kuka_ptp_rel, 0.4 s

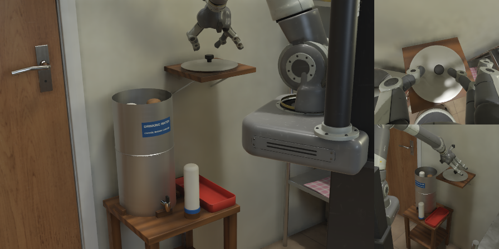R joints -3 20 -46 111 26 22 61, 568 -400 1037, 44 -42 -79, -65 -76 4, 54, tips 0 -40 176, 30 106 171, 0 37 178, -30 111 168. Torso joints 707. Base. Camera -351 1169 1356, 51 -80 -32, -84 -53 -3

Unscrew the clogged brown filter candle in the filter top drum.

PTP_REL {A1 -10.07, A2 -2.68, A3 -7.92, A4 1.23, A5 -7.28, A6 2.27, A7 7.18}
GRIP(65.2)
SET_thumb({thumb_x 0.0, thumb_y 1.0, thumb_z 0.0})
SET_index({index_x 0.0, index_y 9.7, index_z -7.6})
SET_ring({ring_x 0.0, ring_y 5.5, ring_z -4.9})
